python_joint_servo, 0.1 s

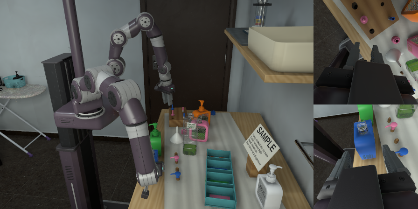R joints 41 63 21 81 -144 -73 11, 340 -266 110, -13 86 -49, 99 15 0, 80. L joints 13 12 37 117 -28 10 64, 344 274 173, 7 10 -99, 77 -64 -1, 30. Torso joints 843. Base. Camera 518 -1069 742, -16 90 -40, 99 17 -3
right.servo_j([0.717, 1.095, 0.359, 1.418, -2.514, -1.268, 0.185])
right.gripper.move(0.080)
left.servo_j([0.233, 0.216, 0.638, 2.046, -0.486, 0.172, 1.122])
left.gripper.move(0.030)
torso.move(0.843)
base.move(0.000, 0.000, 0.000)

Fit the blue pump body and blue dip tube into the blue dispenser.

right.servo_j([0.717, 1.096, 0.358, 1.417, -2.514, -1.268, 0.185])
left.servo_j([0.391, 0.242, 0.725, 1.909, -0.592, 0.173, 1.192])
